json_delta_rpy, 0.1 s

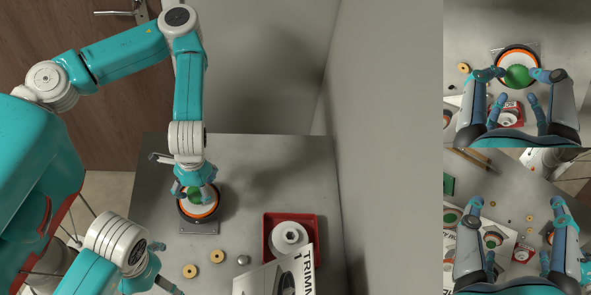R 418 -27 1030, 0 0 -100, 0 100 0, 126, tips 0 -73 123, 72 0 123, 0 72 123, -72 0 123. L 394 243 905, -1 0 -100, -80 60 0, 54, tips 0 34 122, 33 0 123, 0 -33 123, -34 0 123. Camera 657 -174 1830, -22 49 -84, 93 36 -4

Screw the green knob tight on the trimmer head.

{"left": {"position": {"x": -9.1, "y": 0.9, "z": 19.3}, "grip": 0.62, "thumb": {"thumb_x": 0.0, "thumb_y": 2.1, "thumb_z": -0.4}, "index": {"index_x": 1.9, "index_y": 0.0, "index_z": -0.1}, "middle": {"middle_x": 0.0, "middle_y": -2.1, "middle_z": -0.1}, "ring": {"ring_x": -1.7, "ring_y": 0.0, "ring_z": -0.1}}}
